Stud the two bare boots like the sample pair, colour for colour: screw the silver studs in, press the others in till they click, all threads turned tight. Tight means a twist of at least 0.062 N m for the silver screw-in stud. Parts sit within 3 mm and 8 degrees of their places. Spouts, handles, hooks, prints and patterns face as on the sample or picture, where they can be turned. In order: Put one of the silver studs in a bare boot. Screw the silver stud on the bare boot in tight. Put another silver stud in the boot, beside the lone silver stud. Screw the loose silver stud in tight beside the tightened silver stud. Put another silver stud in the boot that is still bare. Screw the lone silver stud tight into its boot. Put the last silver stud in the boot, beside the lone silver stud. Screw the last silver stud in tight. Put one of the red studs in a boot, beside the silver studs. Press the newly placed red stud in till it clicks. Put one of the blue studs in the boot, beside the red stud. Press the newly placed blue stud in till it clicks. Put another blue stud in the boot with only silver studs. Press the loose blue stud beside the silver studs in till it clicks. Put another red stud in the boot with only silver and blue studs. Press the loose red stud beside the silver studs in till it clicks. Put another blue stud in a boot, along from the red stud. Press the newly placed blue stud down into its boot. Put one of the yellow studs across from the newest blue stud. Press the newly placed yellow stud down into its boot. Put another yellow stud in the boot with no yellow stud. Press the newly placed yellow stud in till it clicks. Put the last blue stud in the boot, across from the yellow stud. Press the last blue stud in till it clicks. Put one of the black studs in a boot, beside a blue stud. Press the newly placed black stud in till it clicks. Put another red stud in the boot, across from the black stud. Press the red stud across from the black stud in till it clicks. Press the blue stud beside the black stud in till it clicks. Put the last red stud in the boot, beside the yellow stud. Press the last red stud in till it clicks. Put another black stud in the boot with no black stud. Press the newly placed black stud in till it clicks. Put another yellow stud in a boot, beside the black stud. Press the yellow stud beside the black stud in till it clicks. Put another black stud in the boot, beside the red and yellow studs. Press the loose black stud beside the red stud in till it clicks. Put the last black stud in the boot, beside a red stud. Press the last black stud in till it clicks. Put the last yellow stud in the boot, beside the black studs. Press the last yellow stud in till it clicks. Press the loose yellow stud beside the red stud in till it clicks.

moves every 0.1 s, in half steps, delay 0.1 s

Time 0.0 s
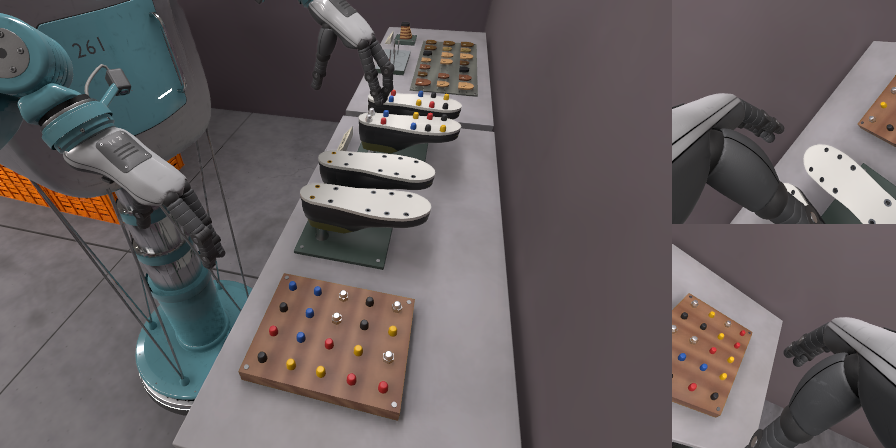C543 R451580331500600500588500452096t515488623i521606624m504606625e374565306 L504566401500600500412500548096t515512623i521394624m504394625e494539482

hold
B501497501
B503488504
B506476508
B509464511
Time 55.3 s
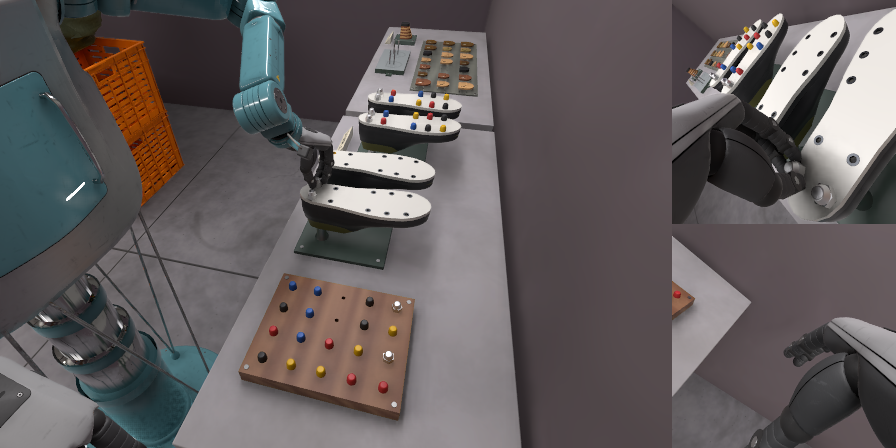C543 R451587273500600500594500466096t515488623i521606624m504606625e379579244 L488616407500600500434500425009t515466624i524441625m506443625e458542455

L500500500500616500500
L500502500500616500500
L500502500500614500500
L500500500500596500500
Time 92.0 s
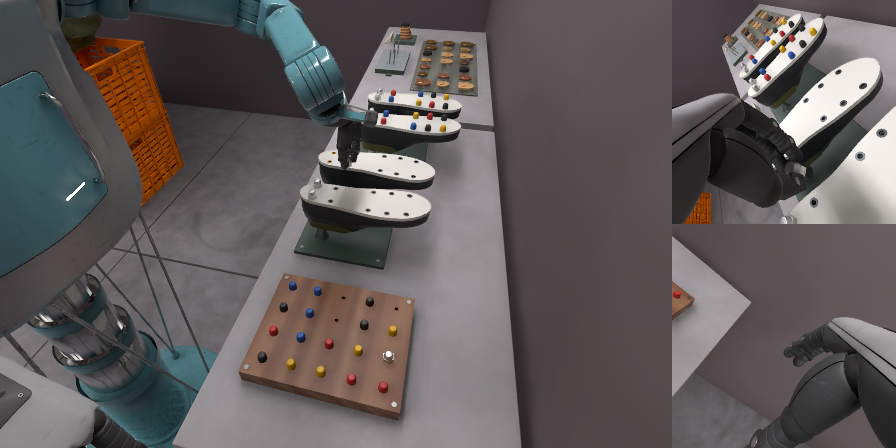C543 R451587273500600500594500466096t515488623i521606624m504606625e379579244 L503603409501600499477500403009t515467624i525442626m507443625e463545447

L467528587501436503500
L475532568502440501500
L484532543502448501500i497510497
L490526522500458500500
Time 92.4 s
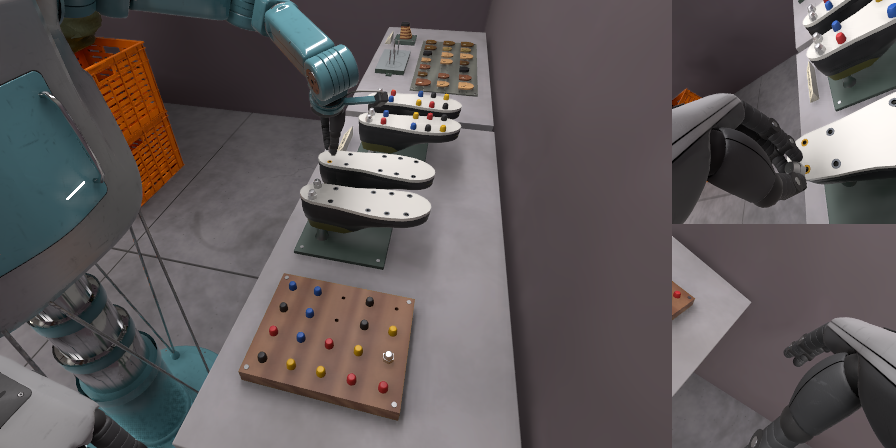C543 R451587273500600500594500466096t515488623i521606624m504606625e379579244 L496608427500600500524500403009t515467624i525442626m507443625e457544455

L496514507500474500500
L499504502
hold
hold
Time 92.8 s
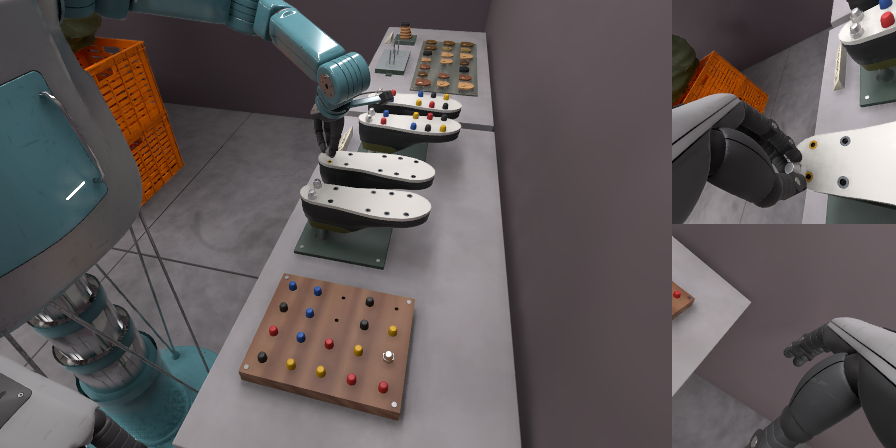C543 R451587273500600500594500466096t515488623i521606624m504606625e379579244 L494612430500600500543500410009t515467624i524442626m507443625e456546455

L499510502
L499520502
L499522502
L500516500
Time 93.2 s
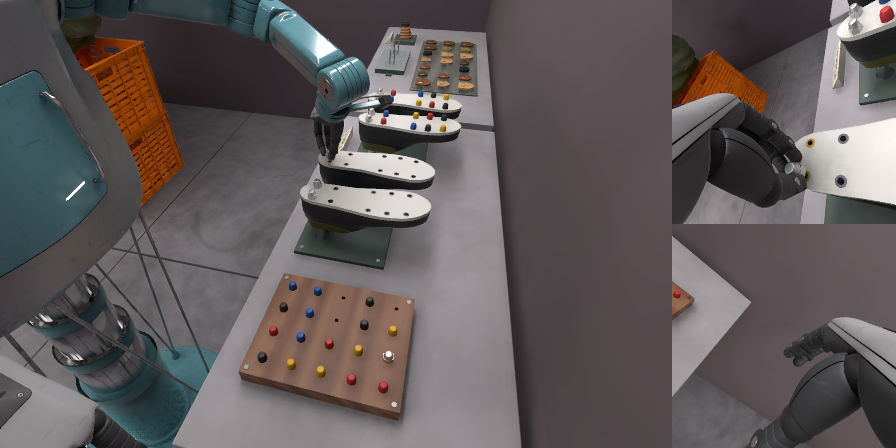C543 R451587273500600500594500466096t515488623i521606624m504606625e379579244 L494614431500600500543500410009t515467624i524442626m507443625e456547455

L500510500
L500506500
L500504500
hold
hold
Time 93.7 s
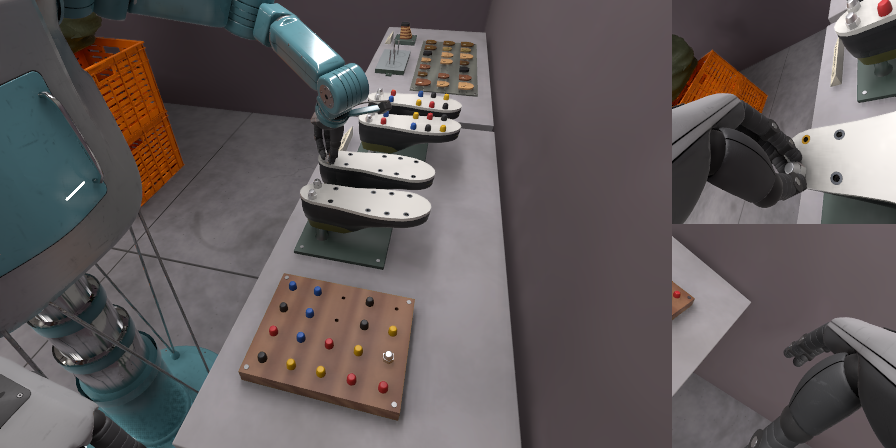C543 R451587273500600500594500466096t515488623i521606624m504606625e379579244 L494616430500600500543500410009t515467624i524442626m506444625e456548454

L499502502500536500500t503481493i498512495m500505497
L501502503500572500500t503480493i498513495m500506497
L501502503500598500500
L501502503500610500500
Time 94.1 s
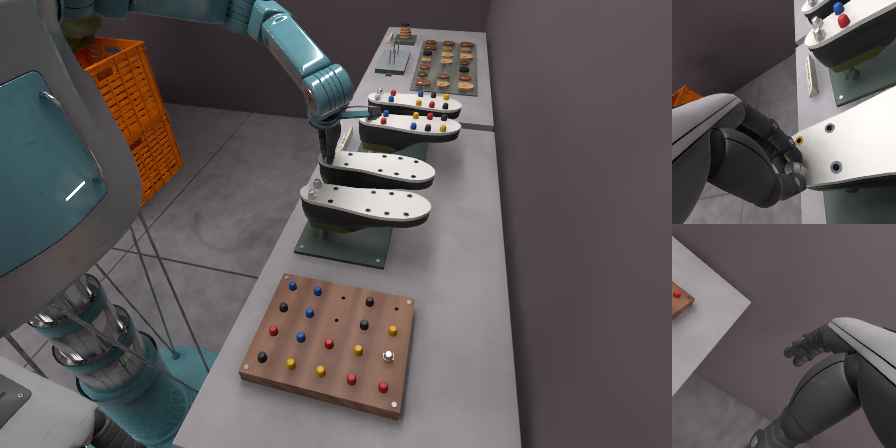C543 R451587273500600500594500466096t515488623i521606624m504606625e379579244 L494616431500600500511500401009t515467624i524443626m507444625e454547457

L503502504499616502500
L504502502499618502500
L502502501500618500500
L502502501500618500500
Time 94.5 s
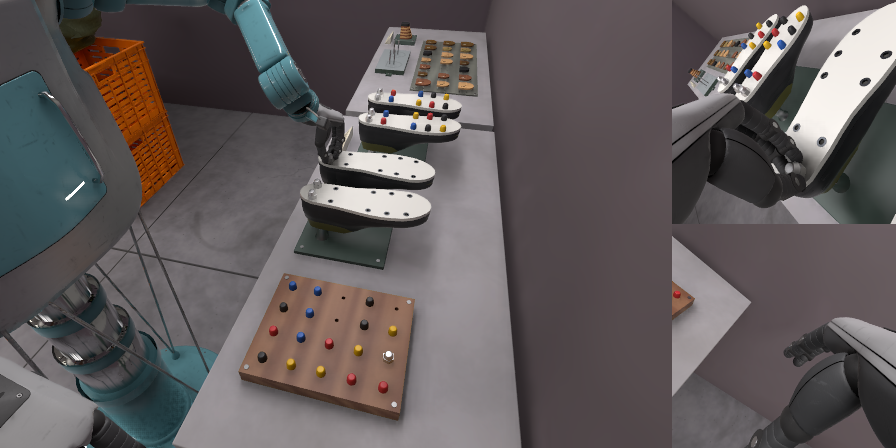C543 R451587273500600500594500466096t515488623i521606624m504606625e379579244 L494616431500600500434500425009t514467624i524443626m507444625e445539467

L502502501500618500500
L502500501500616500500
L502500501498598499500
L500502500498578499500t505480493
